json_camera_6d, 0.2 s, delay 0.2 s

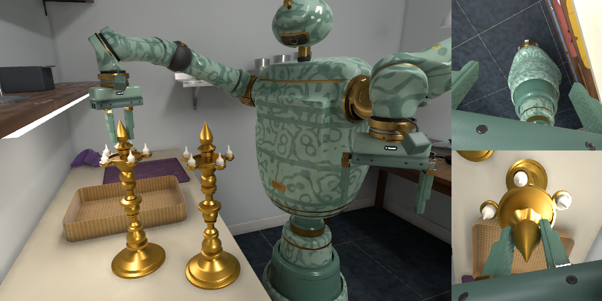R -260 -37 696, 3 96 29, -75 21 -63, 31. L 281 91 506, 3 96 29, -93 -7 35, 110. Base. Camera 523, -3 -96 -28
{"right": {"position": [-0.260, -0.037, 0.696], "rotation": [0.660, 0.197, -0.725, -0.751, 0.208, -0.627], "gripper": 0.031}, "left": {"position": [0.281, 0.091, 0.506], "rotation": [-0.359, 0.286, -0.888, -0.933, -0.074, 0.353], "gripper": 0.110}, "base": [0.000, 0.000, 0.000]}

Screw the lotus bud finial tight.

{"right": {"position": [-0.259, -0.036, 0.697], "rotation": [0.704, 0.184, -0.686, -0.710, 0.221, -0.669], "gripper": 0.041}, "left": {"position": [0.281, 0.091, 0.506], "rotation": [-0.359, 0.286, -0.889, -0.933, -0.075, 0.353], "gripper": 0.110}, "base": [0.000, 0.000, 0.000]}
